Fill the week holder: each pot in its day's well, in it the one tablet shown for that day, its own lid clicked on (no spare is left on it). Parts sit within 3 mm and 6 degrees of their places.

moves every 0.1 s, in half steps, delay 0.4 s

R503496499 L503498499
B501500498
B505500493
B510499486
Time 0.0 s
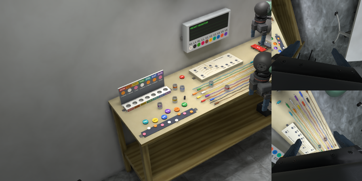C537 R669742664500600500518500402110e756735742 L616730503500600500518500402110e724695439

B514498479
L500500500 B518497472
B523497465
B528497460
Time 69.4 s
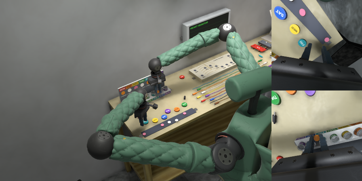C537 R500805636501600499410500456020e622721664 L476807561500600500456500410035e440720446

R503508499 L503514499e486534507
R501504498 L501508498e489530506
Le494518510
hold
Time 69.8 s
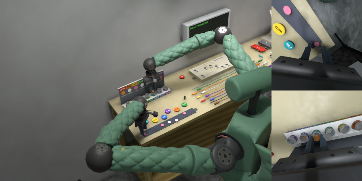C537 R493808642501600500412501453020e615725664 L475814552500600500462500407035e439727435

hold
hold
hold
R504498502 L504498502
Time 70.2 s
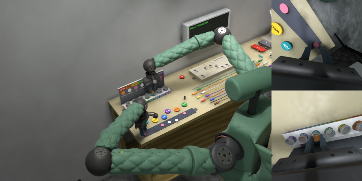C537 R493809641500600500412501453020e615726664 L475816551500600500463500407035e438732434

R506498502 L505498504
hold
hold
hold
R503496499500500500515 L503504499
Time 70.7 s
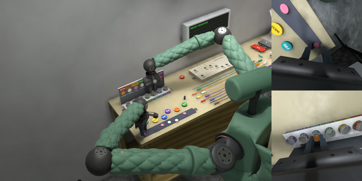C537 R493809642500600500412500453020e615726664 L475816552500600500463500407035e437732435

L504514500
L504520502
L502518501
L503510499
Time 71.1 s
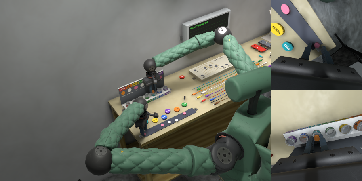C537 R493809642500600500412501453020e615726664 L475816552500600500463500407035e437732435

hold
hold
L502496501500500500482
hold
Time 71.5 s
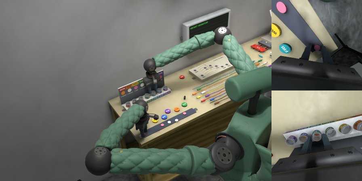C537 R493809642501600500412501453035e615726664 L475820552500600500463500407035e437733436

hold
hold
hold
hold
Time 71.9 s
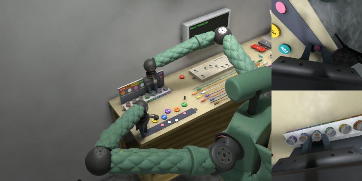C537 R494809642500600500412501453035e615726664 L475820552500600500463500407035e437733436

R510484491 L503482499500500500496
R522472479e503490497 L503464503500502500500
R544472455e522480498 L503440519500508500500
R566484434e532484502 L501426539500516500500
R577494423e535488504 L501436567500520500500
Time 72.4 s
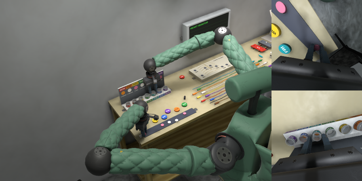C537 R494809642501600500412501453035e615726664 L475820552500600500463500407020e437733436

R576498419e533490503 L498460590500524500500
R576498419e530490501 L497482602500526500500e500480612
R577498417e528490501 L497492607500528500500e503486616
R577496417e526488500 L497496607502528501500e503496614
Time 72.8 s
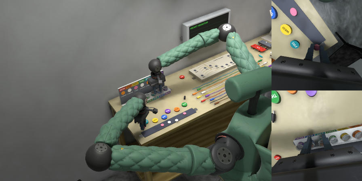C537 R504805631500600501412500453035e621721664 L475808558500600500456500410020e438729438

R577498417e522490498 L498498605502528501500e504506612
R577500417e518492499 L498496605502528501500e507508611
R576508419e513496499 L497498607501530503500e511512610
R569522427e504502502 L496498606501530503500e514516609
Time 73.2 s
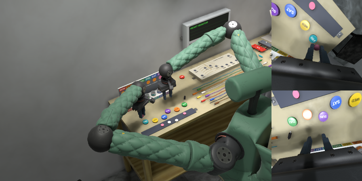C537 R521805612500600501412500453035e631716663 L474805582501600499438500422020e438723464

R558536437e494510504 L496498604502526501500e516520604
R540540456e486516507 L498498601500524500500e519520601
R520536478e484520508 L498500590500520500500e521522593
R506522491 L498502575502516501500e518520577
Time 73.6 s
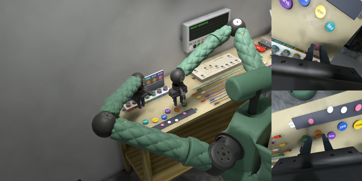C537 R535807598500600501412500453035e635713663 L473805601500600499424500435020e440724480

R502510496 L498504558502512501500
R501502498 L499506539502508501500
L499508523
L498510510
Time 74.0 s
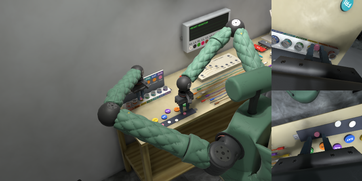C537 R542815591500600500412500453035e634714663 L472805622500600499415500448020e444726499

L499512502
L501510498
L502504496
hold
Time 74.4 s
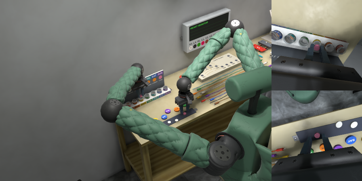C537 R542816591500600500412500453035e633715663 L472808630500600500412500452020e446729508

hold
hold
hold
hold
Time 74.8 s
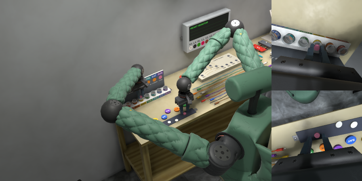C537 R542816591500600500412500453035e633715663 L472809630500600500412500452020e446730508

R500498496 L499498497
R498498495 L500498496
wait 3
R501506498 L501496498500502500515
R502514496
R502518496 L501498498500500500500
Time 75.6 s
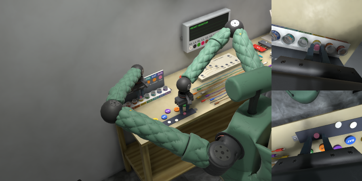C537 R541816590500600500412500453035e633715663 L471810630500600500412500452020e446730508

R499516497
R499510497 L501496498
R501502498
L501496498
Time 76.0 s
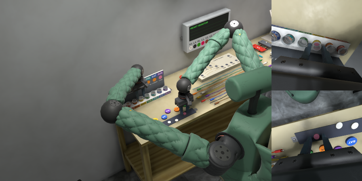C537 R541818590500600500412500453035e632716664 L471809630500600500412500453035e446730508

R501498498500500500482
hold
hold
hold
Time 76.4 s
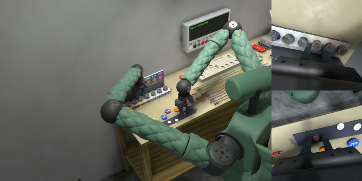C537 R541820590500600500412500453035e631717664 L471809630500600500412500452035e446730508

hold
hold
R501480498500500500496
R498460504
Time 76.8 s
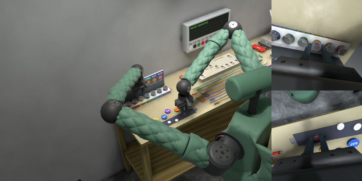C537 R541820590500600500412500453020e631717664 L471809630500600500412500452035e446730508

R491436522e526482495
R485426543
R473438571
R465466592e525520512
R459484606e516524513
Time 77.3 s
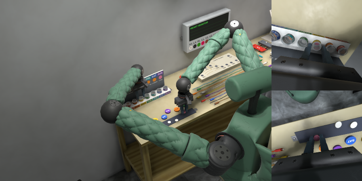C537 R541815591500600500412500453019e632716664 L471809630500600500412500453035e446730508

R456494607e507528514
R458498604e498530514
R457498606e492532514 L502494494
R460498604e487528512 L507482488
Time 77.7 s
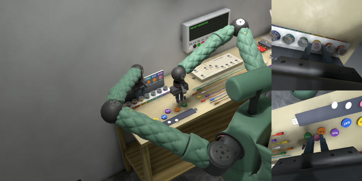C537 R533805610501600499412500453019e641716665 L471810630500600500412500452035e446730508

R460500603e481526510 L517474474
R460500598e475528509 L538474449
R462502593e471526508 L558484422
R472506569e472522506 L567492411
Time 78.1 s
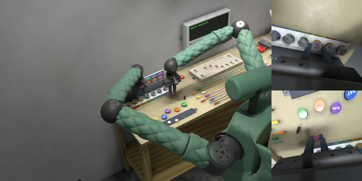C537 R525805630501600499412500453019e642719666 L472809629500600500412500452035e446730508

R480510544 L568496407e490488455
R490514520 L567496409e491490458
R498514506 L570498408e489494457
R501510498 L571498406e491496459
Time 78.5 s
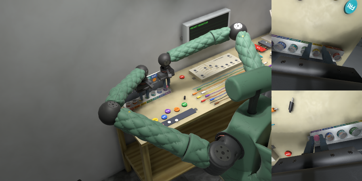C537 R517806651501600499412500453019e639724668 L482805616500600500412500453035e444725497

L570498408e494496463
L570500408e495496465
R501498498 L569508411e494498472
L564522416e493506480
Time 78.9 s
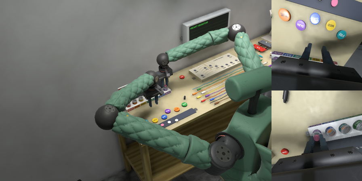C537 R516809654501600500412500453019e638726669 L496805597500600500412500453035e442721487

L555536428e493514491
L535542452e493520501
L516534476
L506522491
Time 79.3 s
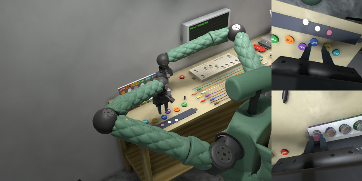C537 R516809654501600500412500453019e638726669 L509807581500600500412500452035e442719480

L503512497
hold
hold
hold
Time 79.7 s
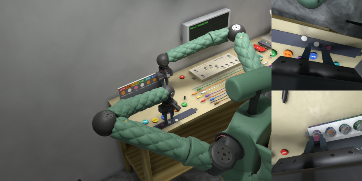C537 R515809654501600500412500453019e638726669 L515815573500600500412500452035e441721479

R501496498500500500515 L501506498
L501516498
L503520499
R501498498 L503518499
hold
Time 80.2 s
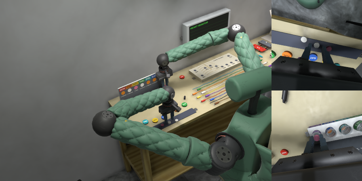C537 R516809654501600500412500453019e638726669 L515816573500600500412500452035e441722479

L501502498
hold
L501498498500500500482
hold
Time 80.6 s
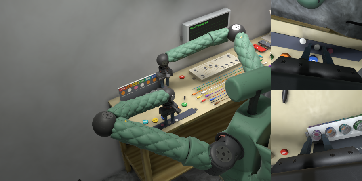C537 R515809654501600500412500453034e638726669 L515820573500600500412500453035e440724481

hold
hold
hold
L501496498500500500496
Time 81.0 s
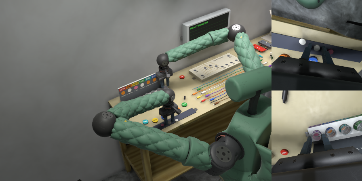C537 R516809654501600500412500453034e638726669 L515820573500600500412500453027e440724481

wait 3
L501482498
L497464501
L486440514e506480490
L470428527e507478488
L451438547e503488497
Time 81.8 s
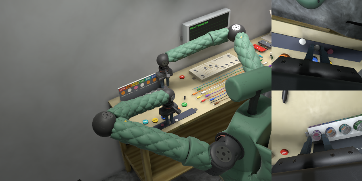C537 R516809654501600500412500453034e638726669 L515820573500600499412500453020e440724481

L434460562e499506513
L424482570e497516524
R499496497 L420492573e496522531
R500486485500496500500 L421496572e496522535
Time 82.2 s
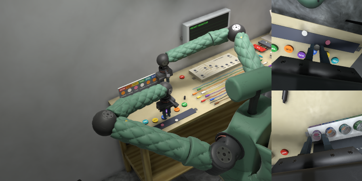C537 R516809654501600500412500453034e638726669 L511808577500600500412500453020e441720478

R502474468500490500516 L420498573e499524540
R502476438500482500500 L424498570e501522546
R501482414500474500500 L423498572e502524548
R499488402500468500500 L420498573e503524551
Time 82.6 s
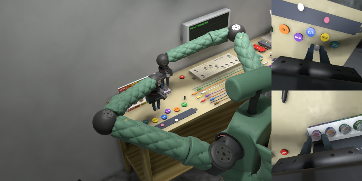C537 R515809654501600500412500452034e638726669 L495805592501600499412500453020e441721480

R499496407500466500500 L423500572e504526554
R499498411500466500500 L427500568e505528556
R499498411499466502500 L434504562e506528554
R499500411499466502500 L451508545e505526545
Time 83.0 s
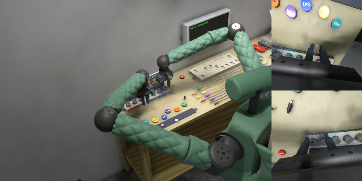C537 R515805638501600500422501437050e635722667 L476805609501600499412500453020e442725490

R499502411500466500500 L471510529
R499510413500468500500 L488512514
R501520418498472499500 L497512503
R500530435498478499500 L501510498
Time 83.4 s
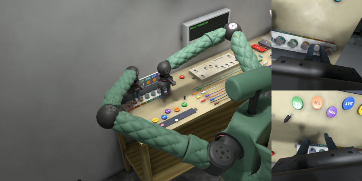C537 R515805622500600500437500422050e631721666 L463806621501600499412500453020e442728497

R501536455500482500500e460518497 L501504498
R501530477500488500500
R503524488500492500500 L503498499
R503514497
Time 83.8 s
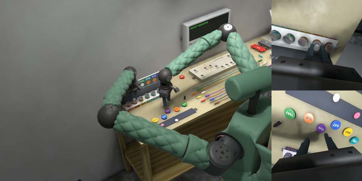C537 R515809604500600500456500410050e622721664 L460809624500600499412500453020e443730500

R502508501
hold
hold
hold
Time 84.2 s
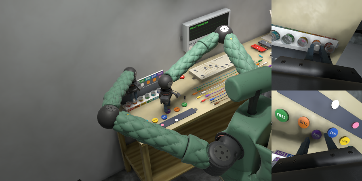C537 R515815600501600500463501407050e617723664 L460809624500600500412500453020e442731500

hold
hold
R503498499 L504496500
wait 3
R503506499 L501498498500500500515
